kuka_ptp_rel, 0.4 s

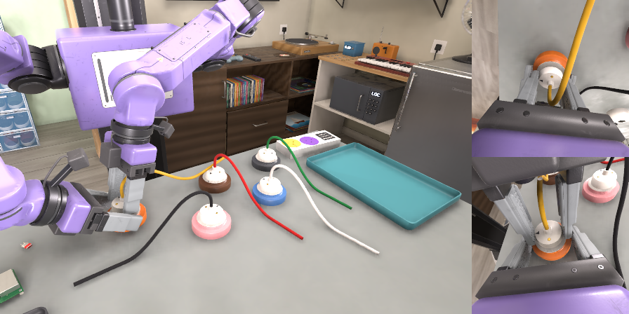R joints 132 23 13 92 48 -77 75, 510 -152 21, -23 78 -58, 96 28 0, 74. L joints 123 -2 59 79 -29 -63 9, 509 -146 46, 6 -25 -97, 95 32 -3, 44. Torso joints 570. Camera 1005 -191 405, -76 43 -49, 48 88 3

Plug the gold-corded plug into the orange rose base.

R: PTP_REL {A1 -0.17, A2 0.14, A3 0.12, A4 -0.16, A5 0.09, A6 -0.11, A7 -0.14}
R: GRIP(64.1)
L: PTP_REL {A1 -0.86, A2 -0.54, A3 -0.78, A4 -0.11, A5 -0.60, A6 1.24, A7 -0.46}
L: GRIP(33.8)
